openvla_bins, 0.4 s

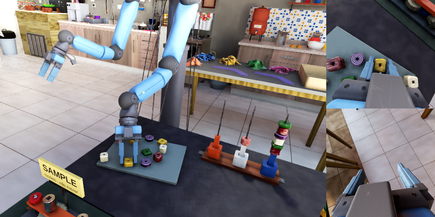R -592 -162 1055, -43 90 -5, -75 -33 58, 94. L -126 187 757, 4 97 -24, -99 1 -16, 38. Base. Camera 536, 6 -90 -43

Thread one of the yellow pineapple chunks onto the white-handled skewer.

128 128 128 128 128 128 255 128 125 127 128 128 128 80 128 128 128
